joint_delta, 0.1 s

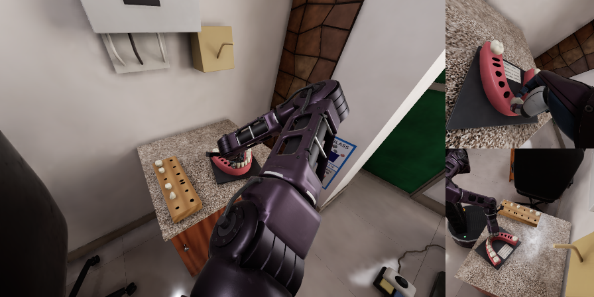R joints 41 117 -79 126 47 -67 114, 206 -539 69, -11 -3 -99, 13 -99 2, 5, tips 12 27 104, 13 52 105, 5 38 52, -9 36 47, -18 35 43. Torso joints 570. Base. Head -69 39. Camera 81 -83 542, 28 -72 -63, -93 -37 0

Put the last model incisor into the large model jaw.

R500500500500500500500505t501496500i500504500m500500500r500500500l500500500 B500500500
